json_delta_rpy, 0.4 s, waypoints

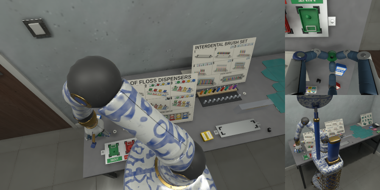R 287 323 59, 0 0 -100, 49 87 0, 22, tips 0 -20 132, 16 9 133, -16 9 133. Base. Head -10 57. Camera 9 142 800, 54 -10 -83, -17 -98 0

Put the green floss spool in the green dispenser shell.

{"arm": {"position": {"x": 0.4, "y": -2.0, "z": 0.7}, "rotation": {"roll": 0.1, "pitch": 0.0, "yaw": 0.0}, "grip": 0.05, "thumb": {"thumb_x": 0.0, "thumb_y": 2.9, "thumb_z": -1.6}, "index": {"index_x": -5.5, "index_y": -2.4, "index_z": -3.5}, "middle": {"middle_x": 5.4, "middle_y": -2.4, "middle_z": -3.4}}, "base": {"forward": 5.9, "left": -53.4, "turn_left": -0.1}}
